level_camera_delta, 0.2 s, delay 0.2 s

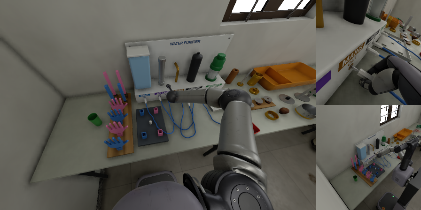R 159 596 505, -9 88 46, 98 0 19, 0, tips 14 33 103, 14 45 103, 6 38 53, -8 36 47. Base. Head -11 53. Camera 620, 0 80 60, 100 0 0

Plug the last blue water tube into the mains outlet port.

R501497499500500500500t500501500i499500500m499500502r500500501 B500500500
